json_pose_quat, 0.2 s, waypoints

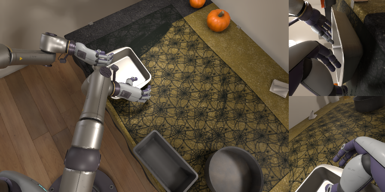R 717 72 52, 76 14 -64, 6 -99 -15, 56, tips 16 15 136, 26 88 138, 6 87 137, -16 92 133. L 716 298 57, 81 -19 -55, 13 98 -14, 45, tips 16 -21 137, 25 -82 138, 6 -82 138, -15 -83 134. Camera 398 -170 861, 32 22 -92, 64 -77 4
{"right": {"position": [0.717, 0.072, 0.052], "rotation": [0.080, -0.905, 0.003, -0.418], "gripper": 0.056, "thumb": [0.016, 0.015, 0.136], "index": [0.026, 0.088, 0.138], "middle": [0.006, 0.087, 0.137], "ring": [-0.016, 0.092, 0.133]}, "left": {"position": [0.716, 0.298, 0.057], "rotation": [0.462, 0.023, 0.881, -0.094], "gripper": 0.045, "thumb": [0.016, -0.021, 0.137], "index": [0.025, -0.082, 0.138], "middle": [0.006, -0.082, 0.138], "ring": [-0.015, -0.083, 0.134]}}

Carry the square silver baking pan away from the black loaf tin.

{"right": {"position": [0.695, 0.067, 0.112], "rotation": [0.082, -0.908, 0.004, -0.412], "gripper": 0.060, "thumb": [0.016, 0.013, 0.136], "index": [0.026, 0.090, 0.138], "middle": [0.005, 0.090, 0.137], "ring": [-0.015, 0.090, 0.133]}, "left": {"position": [0.703, 0.313, 0.117], "rotation": [0.458, 0.025, 0.884, -0.090], "gripper": 0.060, "thumb": [0.016, -0.013, 0.137], "index": [0.026, -0.090, 0.138], "middle": [0.005, -0.089, 0.138], "ring": [-0.016, -0.090, 0.134]}}
